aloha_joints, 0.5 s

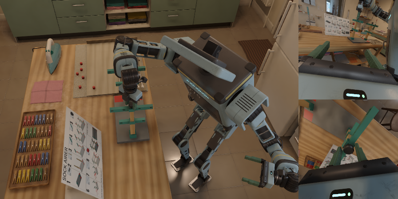R joints 133 32 -86 98 -73 103 -127, 479 -144 298, -1 -3 -100, -26 97 -3, 40. L joints -5 17 69 119 -46 100 -64, 215 422 186, 56 -83 -1, -83 -56 0, 110. Torso joints 418. Base. Camera 967 618 1384, -41 -51 -76, -79 61 2
[-0.096, 0.302, 1.202, 2.071, -0.799, 1.751, -1.113, 1.00, 2.330, 0.565, -1.501, 1.714, -1.272, 1.797, -2.218, 0.36, 0.418, 0.000, 0.000, 0.000]

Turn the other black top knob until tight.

[-0.097, 0.300, 1.199, 2.068, -0.802, 1.753, -1.116, 1.00, 2.328, 0.566, -1.506, 1.713, -1.269, 1.792, -2.214, 0.00, 0.419, 0.000, 0.000, 0.000]
